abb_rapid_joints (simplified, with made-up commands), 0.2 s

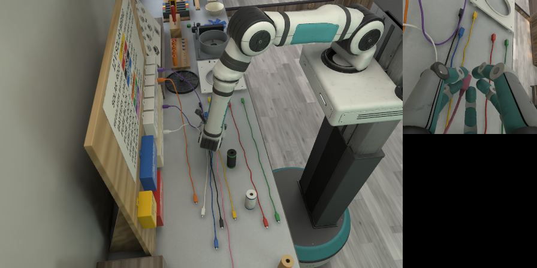R joints -14 71 97 122 -58 95, 484 -77 106, -13 -78 -61, -91 35 -24, 22, tips 0 -19 147, 18 -6 146, 11 15 147, -10 17 147, -18 -7 147. Torso joints 922. Base. Camera 561 767 1059, -1 -65 -76, -100 8 -5
MoveAbsJ [-14.4,70.8,96.9,121.6,-57.8,94.8], v10, fine, tool0;
g_MoveTo 22.3;
Set_thumb [0.0,-18.9,146.6];
Set_index [18.0,-5.8,146.1];
Set_middle [11.0,15.0,146.9];
Set_ring [-10.4,17.1,147.2];
Set_little [-18.4,-7.4,147.1];
Set_torso [922.0];
Set_base [0.0,0.0,0.0];

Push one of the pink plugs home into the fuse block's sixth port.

g_MoveTo 19.3;
Set_thumb [0.0,-19.5,146.6];
Set_index [18.1,-5.8,146.1];
Set_middle [11.0,15.1,146.9];
Set_ring [-10.6,9.5,144.7];
Set_little [-15.6,-0.4,144.6];
Set_base [0.2,-0.1,0.0];
